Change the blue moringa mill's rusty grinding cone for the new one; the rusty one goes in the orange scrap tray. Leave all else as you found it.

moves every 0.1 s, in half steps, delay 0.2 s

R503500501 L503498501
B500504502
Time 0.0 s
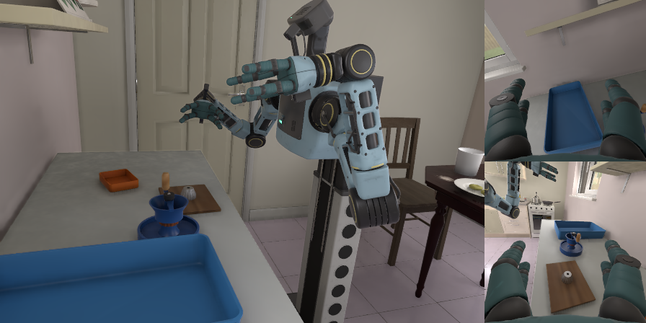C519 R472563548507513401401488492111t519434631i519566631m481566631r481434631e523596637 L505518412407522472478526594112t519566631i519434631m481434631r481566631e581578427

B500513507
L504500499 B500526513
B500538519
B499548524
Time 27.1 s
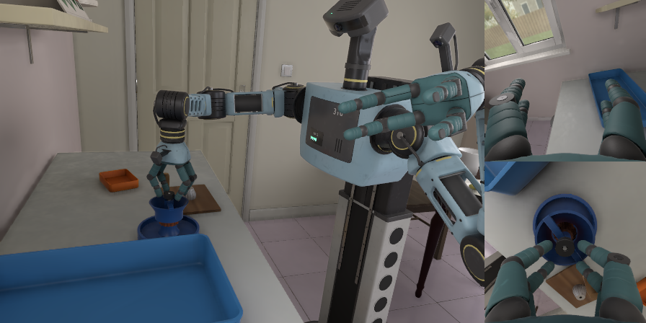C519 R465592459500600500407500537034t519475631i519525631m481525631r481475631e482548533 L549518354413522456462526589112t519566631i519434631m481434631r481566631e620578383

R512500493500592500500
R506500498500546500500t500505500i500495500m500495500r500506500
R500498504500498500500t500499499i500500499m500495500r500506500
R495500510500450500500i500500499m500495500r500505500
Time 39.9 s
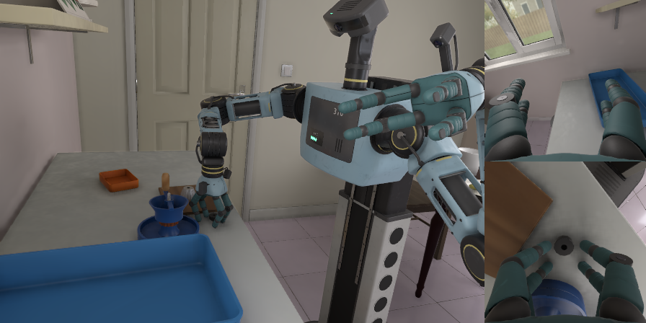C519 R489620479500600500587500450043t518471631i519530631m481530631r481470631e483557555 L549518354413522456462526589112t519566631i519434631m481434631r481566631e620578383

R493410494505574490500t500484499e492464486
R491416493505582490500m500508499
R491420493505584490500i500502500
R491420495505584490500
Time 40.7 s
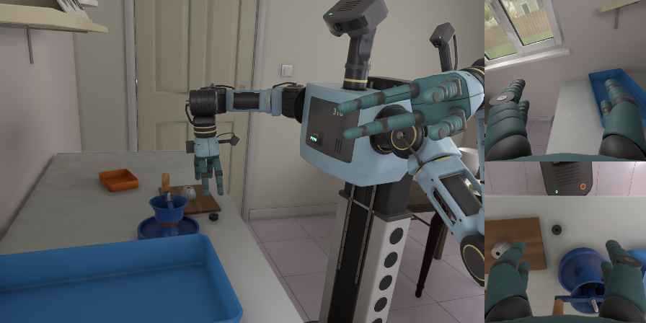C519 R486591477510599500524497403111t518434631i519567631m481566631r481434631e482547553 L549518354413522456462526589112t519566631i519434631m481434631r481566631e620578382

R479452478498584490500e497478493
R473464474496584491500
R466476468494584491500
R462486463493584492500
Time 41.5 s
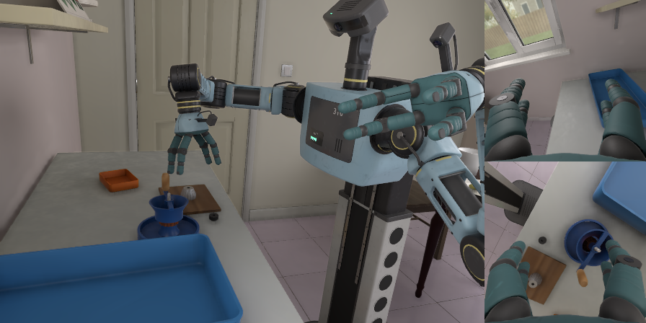C519 R477576468515597483431498428111t518434631i519567631m481566631r481434631e481542551 L549518355413522456462526589112t519566631i519434631m481434631r481566631e620578383

R456500455490584495500e498496484
R456500455490584495500e500496483
R464500463490570495500e500498483
R476500477493548498500
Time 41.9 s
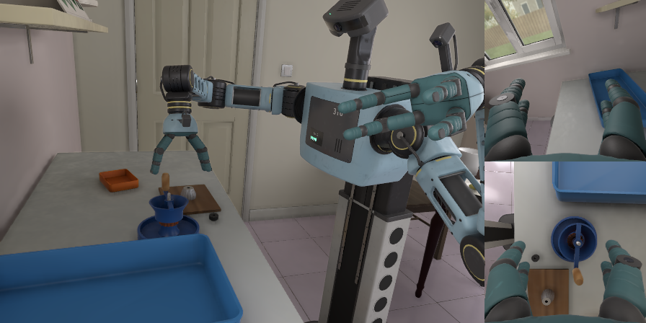C519 R469576459507596473405499470111t518434631i519567631m481566631r481434631e481542548 L549518354413522456462526589112t519566631i519434631m481434631r481566631e620578383

R487500490496526500500
hold
hold
hold
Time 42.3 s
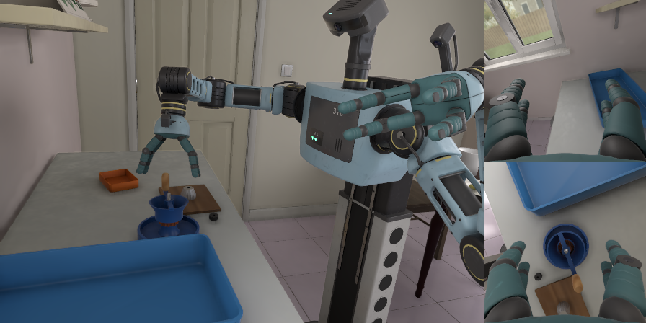C519 R464577454499595467400500502111t518434631i519567631m481566631r481434631e481541545 L549518354413522456462526589112t519566631i519434631m481434631r481566631e620578383

R501498502
hold
R501504502
R501530504
R501560504
R501582504
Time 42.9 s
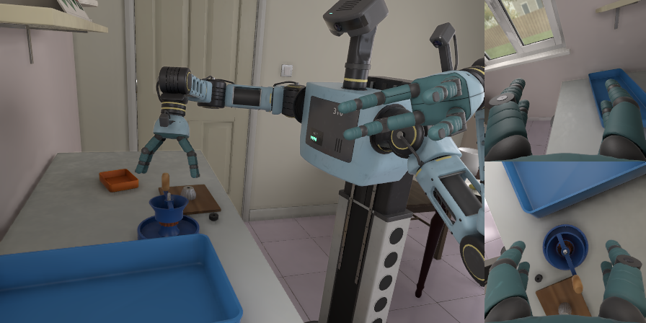C519 R464577454499594467400500504111t518434631i519567631m481566631r481434631e481541545 L549518354413522456462526589112t519566631i519434631m481434631r481566631e620578383

R501588502
R501580502
R501566504
R501556504
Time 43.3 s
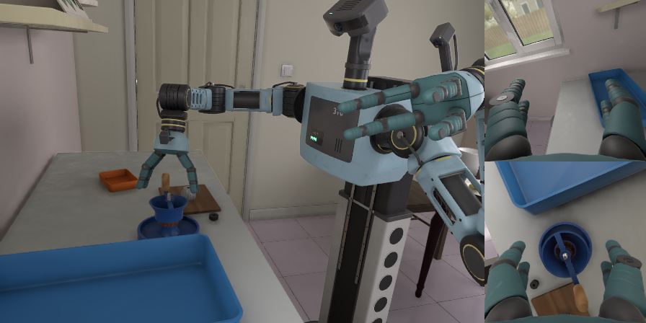C519 R464588454499594467400500504111t518434631i519567631m481566631r481434631e481547546 L549518355413522456462526589112t519566631i519434631m481434631r481566631e620578383

R501548504e501516497
R501534504e500506500
Re499500498
hold
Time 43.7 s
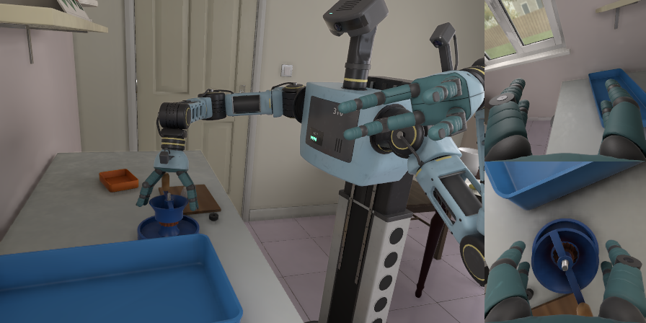C519 R464599454499594467400500504111t518434631i519567631m481566631r481434631e482551547 L549518355413522456462526589112t519566631i519434631m481434631r481566631e620578383

R501498502t500506500i500493500m500494500r500506500
Rt500513500i500487500m500488500r500512500
Rt500512500i500488500m500488500r500511500
Rt500512500i500488500m500489500r500511500
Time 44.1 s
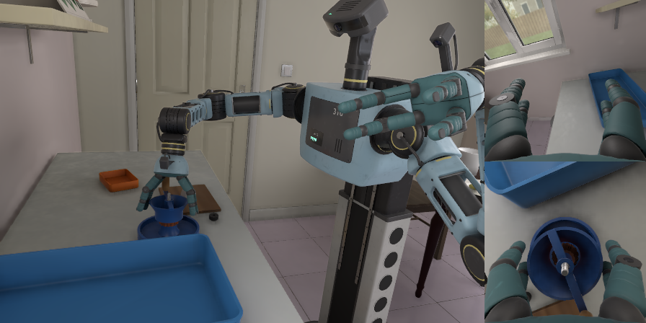C519 R464602454499594467400500504111t518436631i519565631m481565631r481435631e481551547 L549518354413522456462526589112t519566631i519434631m481434631r481566631e620578382

Rt500512500i500488500m500489500r500510500
Rt500506500i500489500m500489500r500511500
Rt500505501i500492501m500492501r500507501
Rt500517500i500472499m500475499r500525500
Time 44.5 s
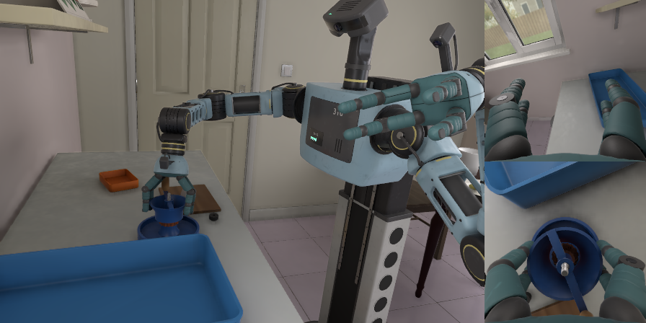C519 R464601454499594467400500504083t518451631i519551631m481551631r481448632e482551547 L549518354413522456462526589112t519566631i519434631m481434631r481566631e620578383

Rt500530497i500455493m500458494r500543494
Rt500532495i500450489m500454490r500548491
Rm500456491
Rt500528496i500453490r500542492
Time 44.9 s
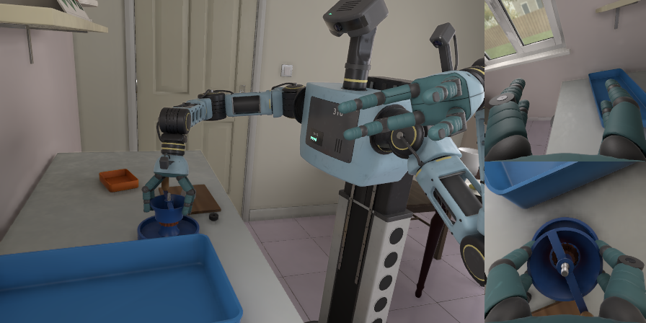C519 R464602454499594467400500504077t519455631i519548631m481545631r481453631e482551547 L549518354413522456462526589112t519566631i519434631m481434631r481566631e620578383

Rt500525498i500457493m500461494r500537495
Rt500523498i500461494m500465495r500533496
Rt499521499i500463496m500468497r500530498
Rt499520499i500465496m500469497r500529498
Rt499519500i500466497m500470498r500528499
Rt499521499i500464496m500469497r500531498
Rt499523498i500461495m500466496r500534497
R500496504t500526497i500456492m500462494r500538495
Rt500527497m500461493r500539494
Rt500526498i500457493m500461494r500539495
Rt499525498i500459494m500463495r500537496
Rt499523498i501460494m501465495r501535496
Ri501461495m501466496r501534497
Rt499522498i501462495m501467496r501533497
R500484504i501463495m501467496r501532497
R500462504i501463495m501468496r501532497
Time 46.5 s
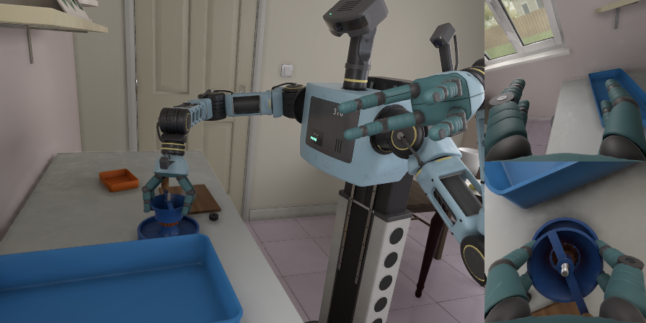C519 R464602454499594467400500504076t519455631i519548631m481545631r481455631e482551547 L549518354413522456462526589112t519566631i519434631m481434631r481566631e620578382

R500442504i501463495m501468496r501532497
R501430504
R502428506
R501426504
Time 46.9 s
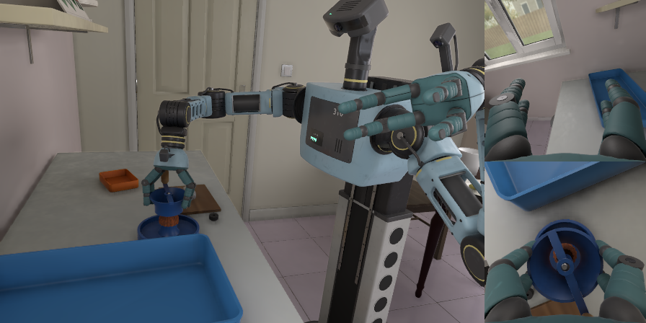C519 R464596454499594467400500504076t519455631i519548631m481545631r481454631e481550547 L549518354413522456462526589112t519566631i519434631m481434631r481566631e620578382

R486430514
R457438532502504499500t500521499i501464496m501468497r501531498
R425454551502514499500
R407474565500530500500
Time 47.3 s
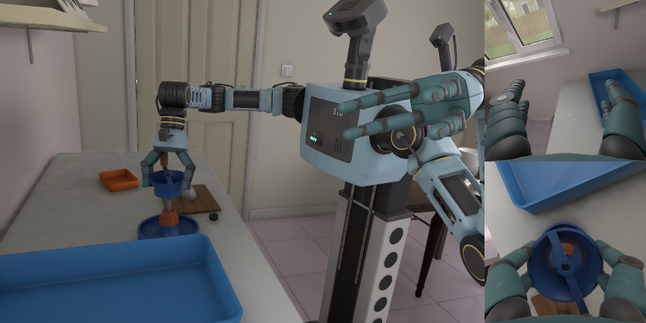C519 R462584455499594467400500504076t519455631i519548631m481545631r481455631e481545546 L549518354413522456462526589112t519566631i519434631m481434631r481566631e620578383

R399488570500540500500i501463496m501468497r501532498e501490530
R397494573501546502500t499522498i501463495m501467496r501533497e502490527
R397498571501548502500e504492520
R397500571501548502500i501462495m501467496r501533497e500496511
